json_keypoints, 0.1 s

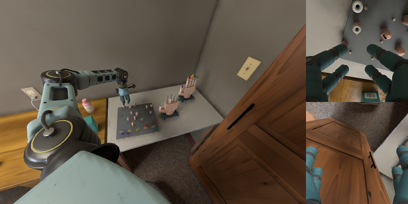R 398 -188 605, 0 0 -100, 0 100 0, 112, tips 19 -66 131, 19 66 131, -19 66 131, -19 -66 131. L 405 561 104, -8 3 -100, -36 -93 0, 27, tips 19 22 131, 19 -22 131, -19 -21 131, -19 21 131. Base. Head 39 46. Camera 116 53 651, 54 44 -72, 63 -78 0
{"right": {"points": [397.8, -188.4, 724.7, 397.6, -254.2, 604.7, 397.6, -122.5, 604.7], "thumb": [18.6, -65.8, 131.2], "index": [18.6, 65.7, 131.2], "middle": [-18.6, 65.7, 131.2], "ring": [-18.6, -65.7, 131.2]}, "left": {"points": [414.7, 557.5, 223.8, 396.2, 538.9, 104.4, 413.3, 582.8, 104.2], "thumb": [18.6, 21.8, 131.4], "index": [18.6, -21.5, 130.9], "middle": [-18.6, -21.0, 131.2], "ring": [-18.6, 21.0, 131.2]}, "base": [0.0, 0.0, 0.000], "head": [0.682, 0.794]}

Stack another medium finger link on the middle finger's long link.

{"right": {"points": [397.7, -188.6, 724.7, 397.5, -254.4, 604.7, 397.6, -122.7, 604.8]}, "left": {"points": [395.0, 593.3, 191.7, 377.0, 574.6, 72.2, 393.3, 618.8, 72.1], "index": [18.6, -22.0, 130.9], "middle": [-18.6, -21.1, 131.3], "ring": [-18.6, 21.1, 131.3]}, "base": [-0.2, 0.0, 0.000], "head": [0.679, 0.794]}
